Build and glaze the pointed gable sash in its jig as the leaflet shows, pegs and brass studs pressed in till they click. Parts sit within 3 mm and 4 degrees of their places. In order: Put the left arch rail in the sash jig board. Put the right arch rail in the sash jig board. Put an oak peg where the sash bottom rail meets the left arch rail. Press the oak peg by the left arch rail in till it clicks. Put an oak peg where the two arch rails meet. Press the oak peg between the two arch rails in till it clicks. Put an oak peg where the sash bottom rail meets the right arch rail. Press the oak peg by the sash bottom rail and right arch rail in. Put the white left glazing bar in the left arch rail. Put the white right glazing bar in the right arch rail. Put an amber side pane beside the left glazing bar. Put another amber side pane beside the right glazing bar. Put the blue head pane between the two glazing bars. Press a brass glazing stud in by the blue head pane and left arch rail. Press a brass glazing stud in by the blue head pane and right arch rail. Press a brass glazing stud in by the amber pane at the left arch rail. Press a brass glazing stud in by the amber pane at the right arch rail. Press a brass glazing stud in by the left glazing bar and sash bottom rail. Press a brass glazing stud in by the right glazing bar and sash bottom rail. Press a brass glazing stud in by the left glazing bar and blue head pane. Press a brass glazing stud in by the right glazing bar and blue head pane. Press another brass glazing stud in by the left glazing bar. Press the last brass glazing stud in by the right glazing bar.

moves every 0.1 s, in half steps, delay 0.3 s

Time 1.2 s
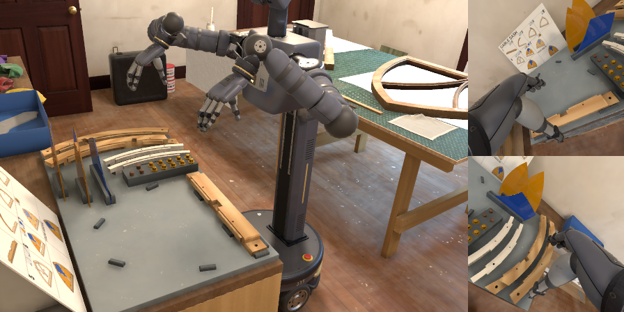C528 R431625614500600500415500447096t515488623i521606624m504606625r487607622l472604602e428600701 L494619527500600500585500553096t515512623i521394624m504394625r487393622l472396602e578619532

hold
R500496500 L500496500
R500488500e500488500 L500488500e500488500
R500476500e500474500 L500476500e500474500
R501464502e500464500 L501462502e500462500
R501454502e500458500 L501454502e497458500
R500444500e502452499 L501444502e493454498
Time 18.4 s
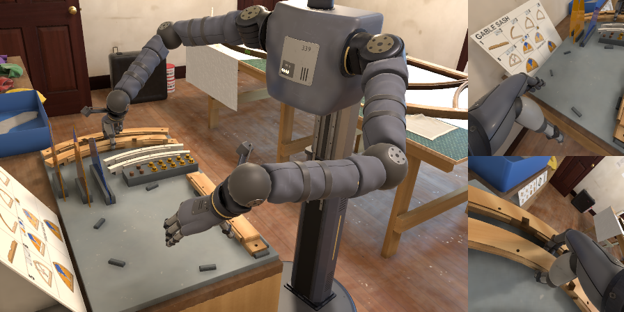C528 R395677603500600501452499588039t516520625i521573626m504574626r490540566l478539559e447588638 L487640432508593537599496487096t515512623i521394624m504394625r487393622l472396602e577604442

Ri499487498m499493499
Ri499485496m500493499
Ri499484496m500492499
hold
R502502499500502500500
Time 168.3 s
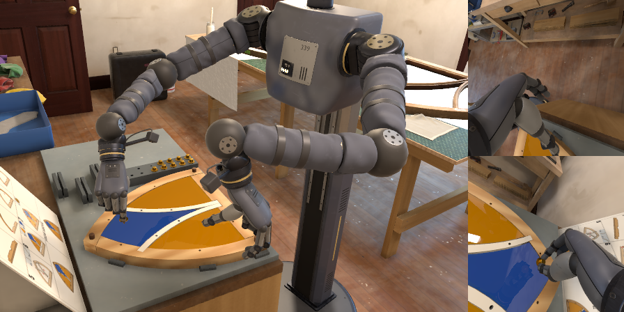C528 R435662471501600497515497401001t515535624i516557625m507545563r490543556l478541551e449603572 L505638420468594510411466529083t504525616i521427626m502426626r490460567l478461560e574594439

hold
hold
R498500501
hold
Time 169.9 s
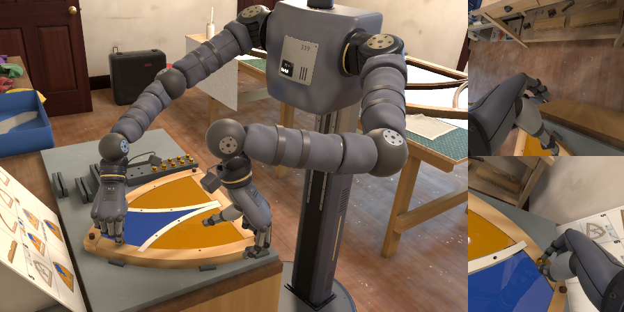C528 R435671463500600497506497400001t515535624i516557625m507545563r490543556l478541551e456606562 L505638420468594510411466529083t503525616i521427626m502426626r490460567l478461560e574594439

R500520500t502507498i501492497
R500522500t501507498i501493498r500500501
R500530503m500500501l501499501
R500536503t501507498i501494498r500499501
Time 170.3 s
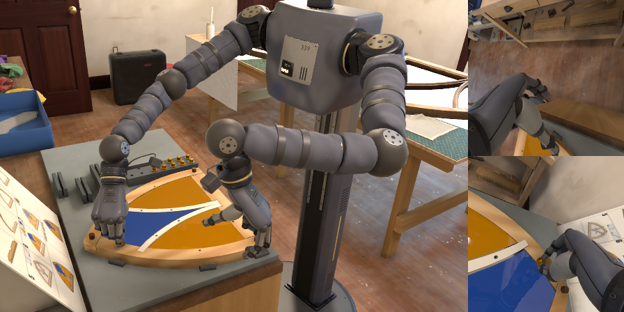C528 R435672463500600496506496400001t516534624i516556625m507545563r490543556l478542551e457606561 L505638420468594510411466529083t503525616i521427626m502426626r490460567l478461560e574594439

R500536503t500508498i501495498m500500502r500499501l501499501
R500534503i501495499l501500501
R500522503t500507499r500500501
R500510503i501495499m500499501
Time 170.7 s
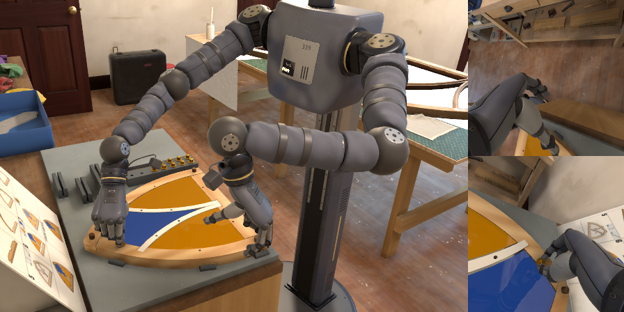C528 R435672463500600495506495400002t515534624i516556625m507545563r490543557l478541551e458607560 L505637421467594510411466529083t503525616i521427626m502426626r490460567l478461560e574594439

R500500503l500500501
R500492503
R501486502e490488506
R500480500
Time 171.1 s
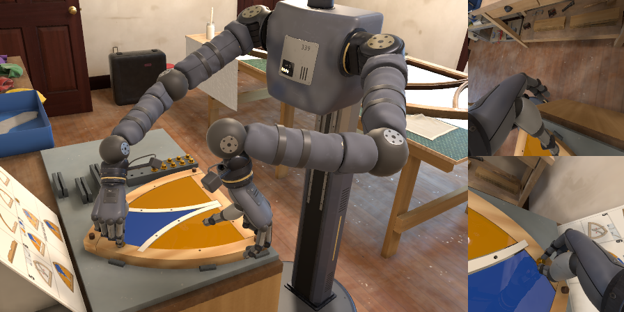C528 R435672463500600496506496400001t515534625i516557625m507544565r490542558l479541552e457607561 L505638420468594510411466529083t503525616i521427626m502426626r490460567l478461560e574594439

Rt500505498i500495498m500500501r500499501
Rt500505499i500497499l501499501
Rt500497501i499505501m500500504r500499504l500499503
hold
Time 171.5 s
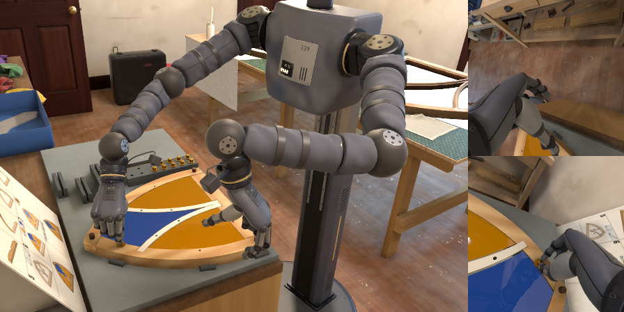C528 R435669463500600496506496400000t515538624i517553624m507544565r490542558l478541553e455605562 L505638420468594510411466529083t503525616i521427626m502426626r490460567l478461560e574594439

R500500500
Rm500500502r500500502l500500502
R501490504t500491500i499508500m500500502r500500502
R501474510500498500500i499508500r500500502
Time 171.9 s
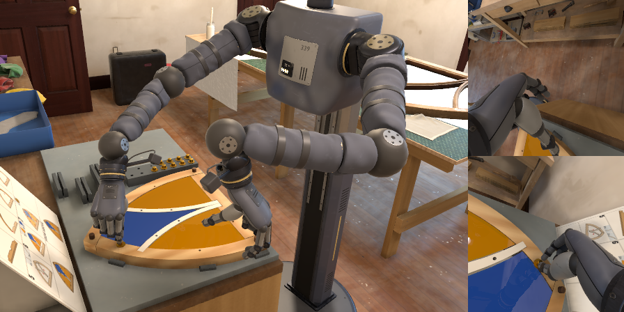C528 R435669463500600497506497400000t515537624i516557625m507544569r490541562l478540556e455605562 L505638420468594510411466529083t503525616i521427626m502426626r490460567l478461560e574594439

R502470536500490500500m499500502r500500502l501500502
R506478571500480500500m499500502
R510490606500472500500
R511496623500468500500m500500502r500499501l500499501
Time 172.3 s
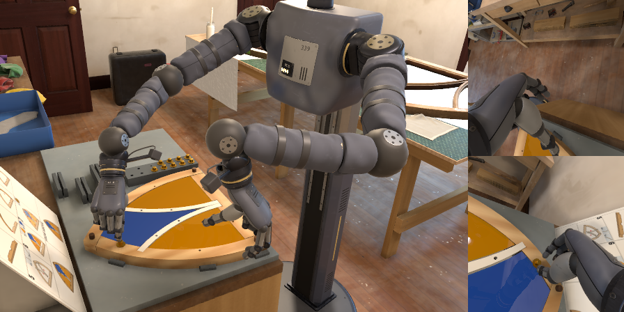C528 R435666464500600496507496400009t515529624i515564625m507544571r490541564l478540557e454604564 L505638420468594510411466529083t503525616i521427626m502426626r490460567l478461560e574594439

R512500630502466499500e473500616
R512500630500464497500r500499501e482496614
R512500630500464497500l501500500e491494609
R512500630502464499500
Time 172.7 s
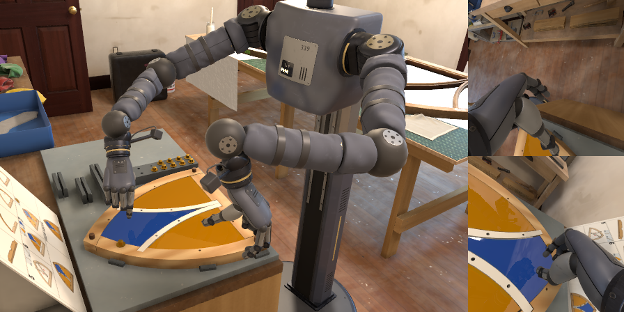C528 R437664487500600496527497404012t515528624i515565625m506544574r490541565l478539559e446605584 L505638420468594510411466529083t503525616i521427626m502426626r490460567l478461560e574594439

R513500631502464499500
R512500633502464499500
R511500631502464499500
R512500630502464499500
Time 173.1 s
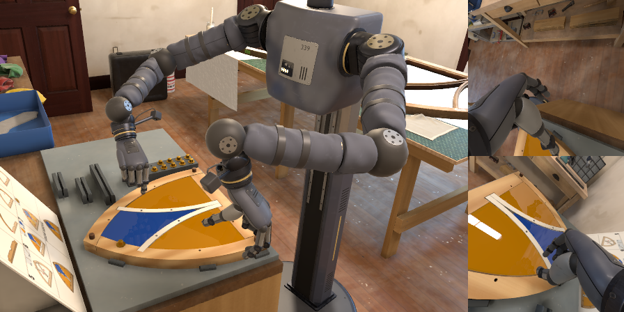C528 R440663511501600496548497412012t515528624i515566625m506544574r490540566l479539559e444603608 L505638420467594510411466529083t503525616i521427626m502426626r490460567l478461560e574594439

R512502630503464497500
R512500630503464497500
R510510616500468497500
R509528590500476497500e515476545
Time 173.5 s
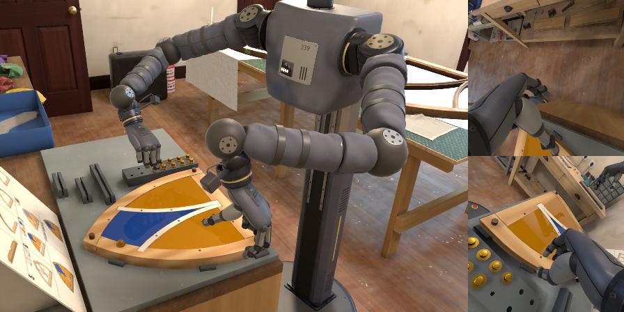C528 R443663542501600497571497430012t515528624i515566625m506544574r490540566l479539559e447599628 L505638420468594510411466529083t503525616i521427626m502426626r490460567l478461560e574594439

R504540557502484499500
R500542524
R501532504
R502516499
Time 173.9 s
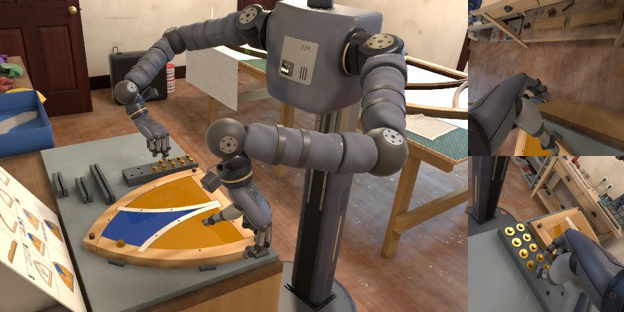C528 R445666562503600497583496445012t515528624i515566625m506544574r490540566l479539559e451593641 L505638420468594510411466529083t503525616i521427626m502426626r490460567l478461560e574594439

hold
hold
Rt500505500i500496500
hold
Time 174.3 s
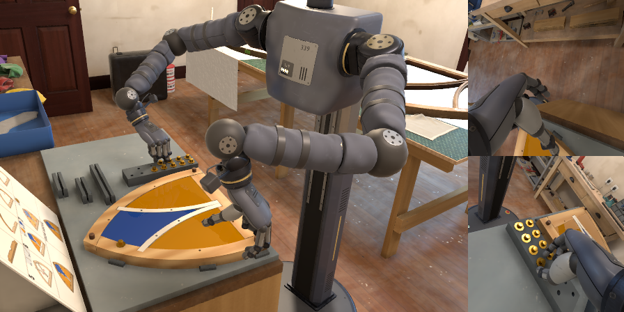C528 R445672565503600498585497448012t515528624i515566625m506544574r490540566l479539559e451595641 L505638420468594510411466529083t503525616i521427626m502426626r490460567l478461560e574594439

Ri500496500
Rt500505500i500496500
Rt500505500i501496500
Rt500506500i500496500
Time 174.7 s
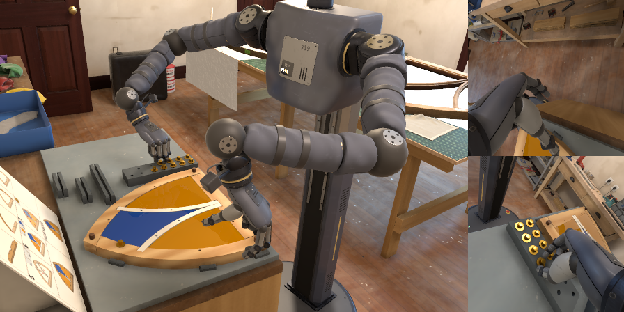C528 R445672565503600498585497448009t515530624i515563625m506544574r490540566l479539559e451595641 L505638420468594510411466529083t503525616i521427626m502426626r490460567l478461560e574594439

Rt500506498i500496499
Rt501511497i501492498m500500497r500500497l500500498
Rt501513495i502489496
Rt501512496m500500497r500500497l501500497
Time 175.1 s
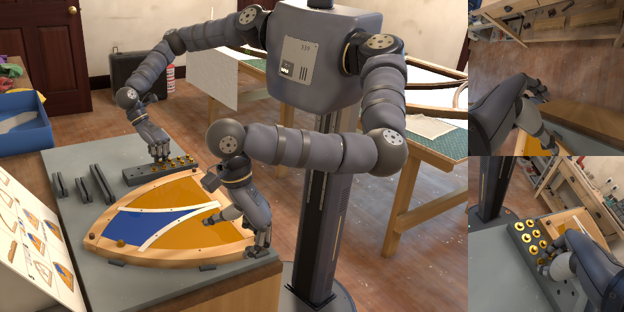C528 R445672565502600498585497448005t515532625i516559625m506544574r490540566l479539559e451595641 L505638420468594510411466529083t503525616i521427626m502426626r490460567l478461560e574594439

Rm500500497r500500497l501501497
Rt501511497m500500497r500500497
Rm500500497r500500497l500500498
Rm500500497r500500497l500500498
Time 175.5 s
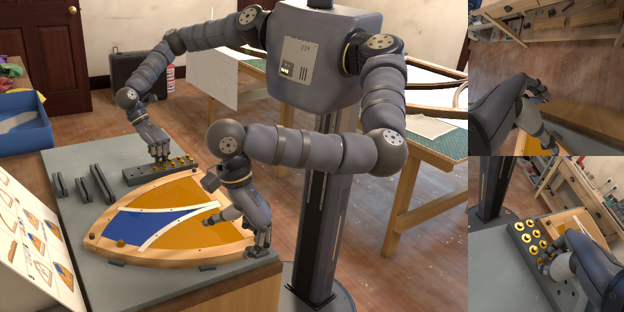C528 R445672565503600498585497448001t515535624i516557625m506544571r490540563l479539557e451595641 L505638420468594510411466529083t503525616i521427626m502426626r490460567l478461560e574594439

R500498500
R500496500m500500497r500501497l500501498
R500490500
R500484500m500500497l500501498
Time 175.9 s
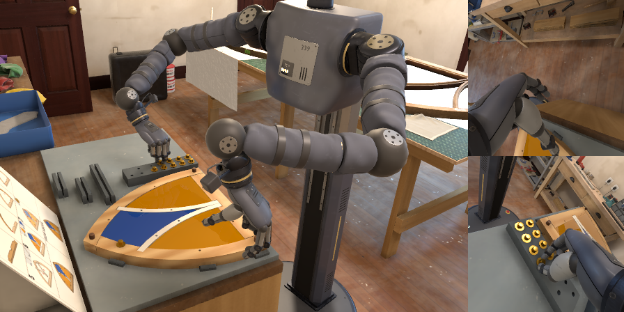C528 R445672565503600498585497448001t515535624i516557625m506544568r490540560l479540554e451595641 L505638420468594510411466529083t503525616i521427626m502426626r490460567l478461560e574594439

R500480500
R502476499m500501498r500501499l500501499
R500470497
R498464494500502500500
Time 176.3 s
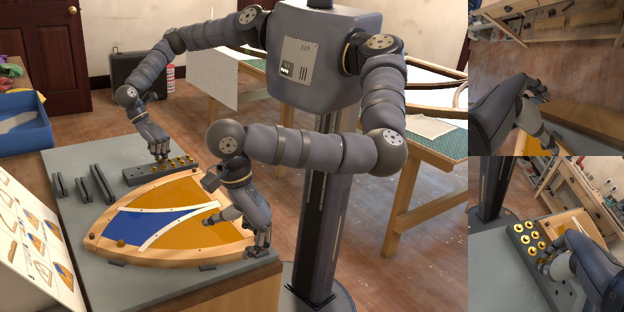C528 R445670565503600498585497448001t515535624i516557625m506544565r490541557l478541552e451594642 L505638420468594510411466529083t503525616i521427626m502426626r490460567l478461560e574594439

R492468472500508500500t502511497r499501499
R481480435500516500500
R470492401500524500500
R465498380500530500500
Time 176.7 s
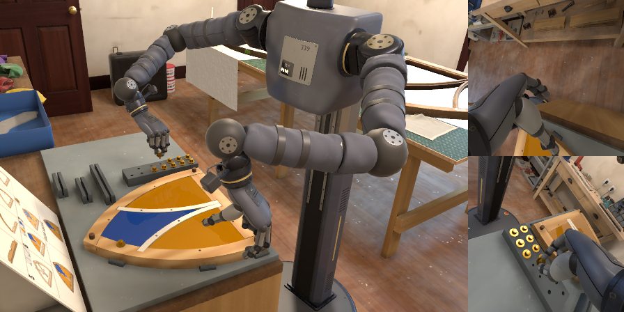C528 R445663564503600498584497446001t515535624i516557625m506545563r490542557l478542551e451592643 L505638420468594510411466529083t503525616i521427626m502426626r490460567l478461560e574594439

R462498371500534500500e475528410
R461498370500534500500e477520403
R461498370498534501500
R461500370498534501500
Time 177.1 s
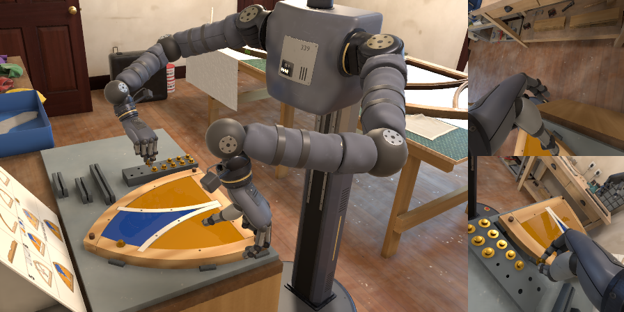C528 R439662546503600498575497434001t515535624i516557625m506545563r490542556l478542551e447597631 L505638420468594510411466529083t503525616i521427626m502426626r490460567l478461560e574594439

R461500370500534503500
R461500370500534503500
R465504380500532503500
R469512394498528501500e514496398
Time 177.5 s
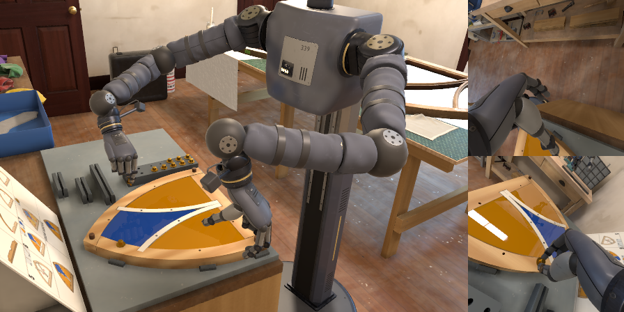C528 R430661515503600497554496416001t515535624i516557625m506545563r490542556l478542551e443602609 L505638420468594510411466529083t503525616i521427626m502426626r490460567l478461560e574595439

R477522425498522501500
R487532464
R495532491500504503500
hold
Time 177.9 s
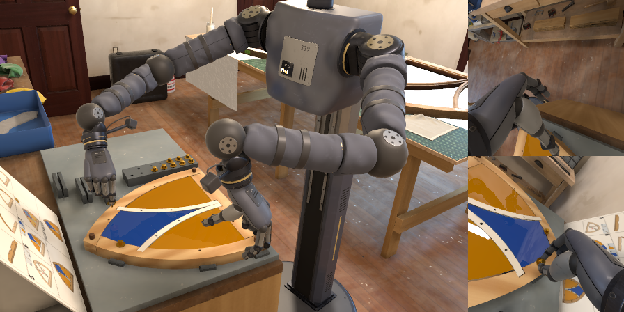C528 R423663491503600497535496406001t515535624i516557625m506545563r490542556l478542551e445603585 L505638420468594510411466529083t503525616i521427626m502426626r490460567l478461560e574594439

hold
hold
R501500502498500501500
hold
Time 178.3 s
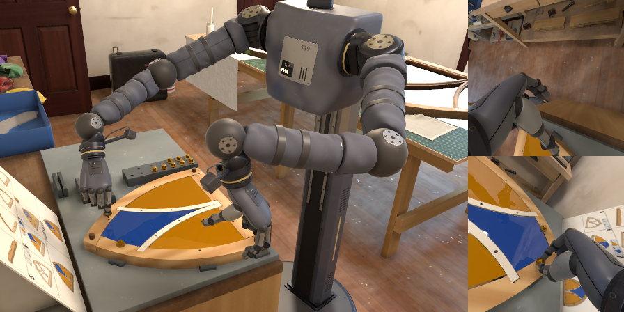C528 R421667488502600497531497405001t515535624i516557625m506545563r490542556l478542551e447604579 L505638420468594510411466529083t503525616i521427626m502426626r490460567l478461560e574594439

hold
R500500500
hold
R500502497
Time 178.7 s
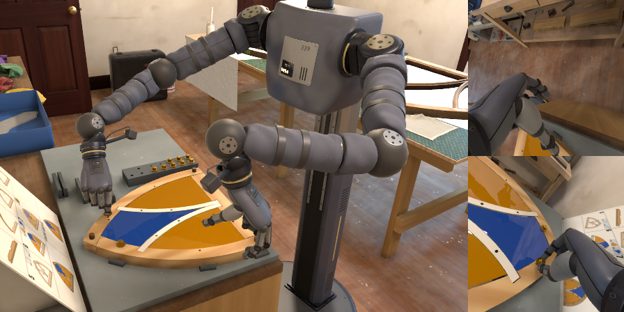C528 R421667488501600496531496405001t515535624i516557625m506545563r490542556l478542551e447604580 L505638420468594510411466529083t503525616i521427626m502426626r490460567l478461560e574594439

R500506497
R502510499
R501512502
R500512500
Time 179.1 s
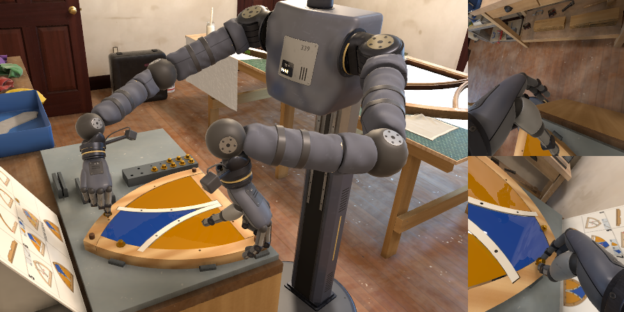C528 R421668488501600496531496405001t515535624i516557625m506545563r490542556l478542551e447604579 L505638420468594510411466529083t503525616i521427626m502426626r490460567l478461560e574594439

R500508500
R500504500
hold
hold
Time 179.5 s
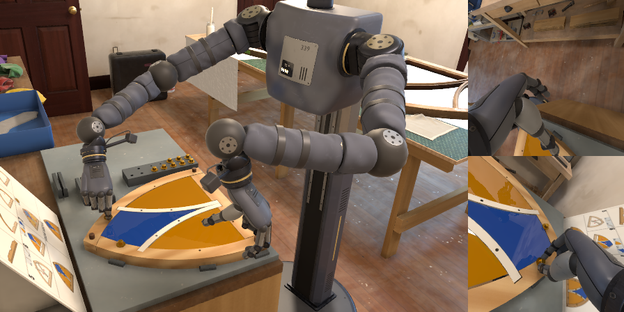C528 R421670488501600496531496405001t515535624i516557625m506545563r490542556l478542551e448605578 L505638420468594510411466529083t503525616i521427626m502426626r490460567l478461560e574594439

hold
R500506500t502509497i501491497r500501500
R500512500t502508498i501493498
R501518502t501507498
R501522502i501494498
R501530502t500506498m500499501r500500501
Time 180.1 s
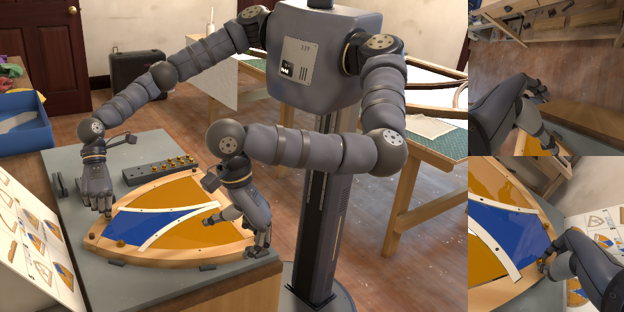C528 R421671488501600496531496405001t515535624i516557625m506545563r490542556l478542551e448606578 L505638420468594510411466529083t503525616i521427626m502426626r490460567l478461560e574594439

R500536503i501495498l501500501
R500538503
R500534503m500500501l501499501
R500522500i500495499m500500501r500499501
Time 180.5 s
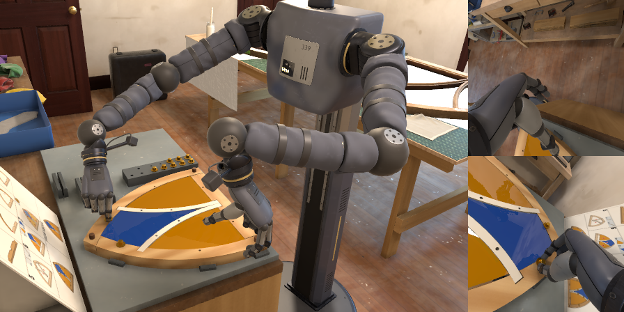C528 R421672488501600495531495405002t516534624i516557625m506545563r490543556l478542551e449607577 L505637421467594510411466529083t503525616i521427626m502426626r490460567l478461560e574594439

R500510500
R500500500m500500501l500500501
R500492503t500506499
R500484503500500500500
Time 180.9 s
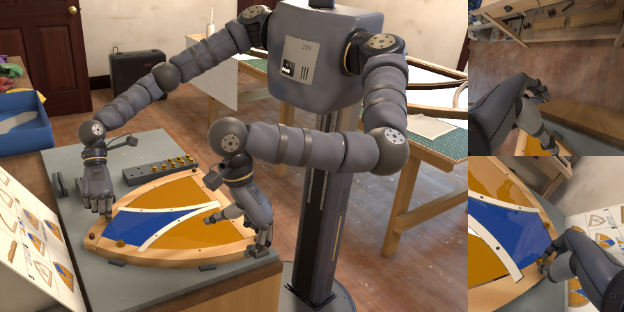C528 R421672488500600496531496405001t516535624i516558625m506545565r490543557l479541552e449607577 L505638421467594510411466529083t503525616i521427626m502426626r490460567l478461560e574594439

R500480500
hold
hold
Rt499497501i499504501m500500505r500500505l500499504
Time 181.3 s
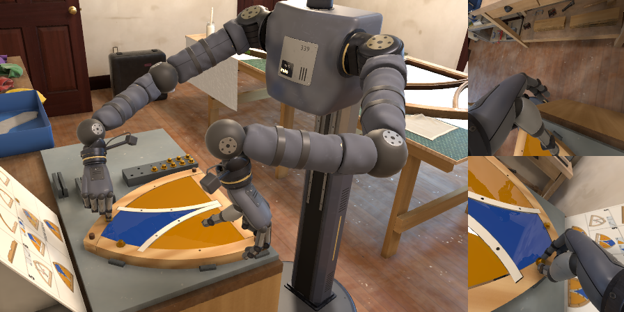C528 R422671488501600497532497405001t515535624i516558626m507544565r490542558l478541553e448606578 L505638420468594510411466529083t503525616i521427626m502426626r490460567l478461560e574595439

Rm500499505
hold
Rm500500502r500500502l500500502
R503490503t500491500i499509500m500500502r500500502
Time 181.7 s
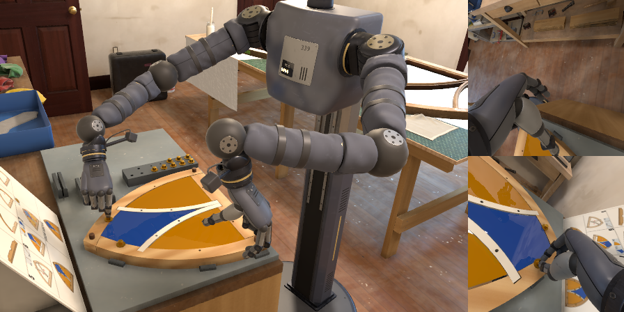C528 R422669488501600497531497405000t515540623i516554624m507544566r490542559l478541554e448605578 L505638420468594510411466529083t503526616i521427626m502426626r490460567l478461560e574594439

R504474507500498500500m500500502l501500502
R511468531500492500500m500500502r500499501e481484543
R522478565500484500500m500500502r500499501e479490576
R534490597500478500500l500499501e482498601
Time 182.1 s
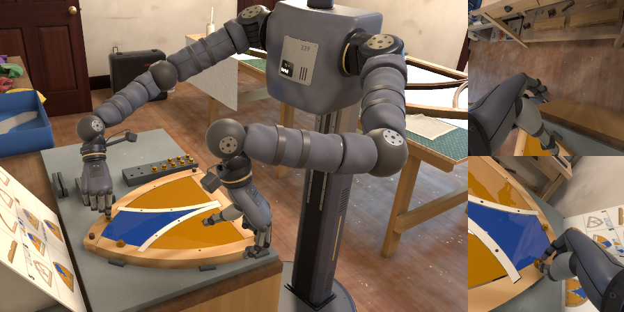C528 R422669488501600497531497405001t515536624i516559625m507544571r490542564l478540558e448605579 L505638420468594510411466529083t503526616i521427626m502426626r490460567l478461560e574594439

R541496615499472498500r500499501e488498611
R544498621500470497500
R545500619502470499500
R546500617502470499500
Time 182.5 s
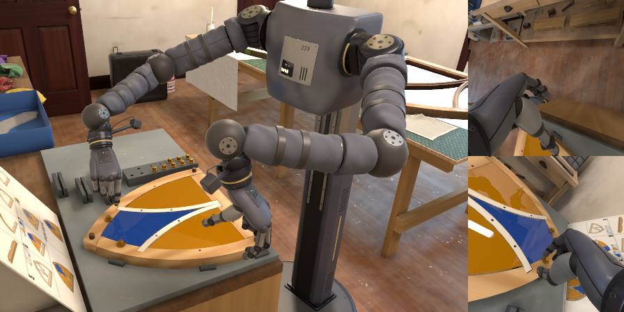C528 R426664500500600497541497409011t515528624i515566625m507544574r490541565l479540559e444603594 L505638420468594510411466529083t503526616i521427626m502426626r490460567l478461560e574594439

R545500619502470499500
R544498621500470497500
R544498621500470497500
R544500621502470499500e522464584
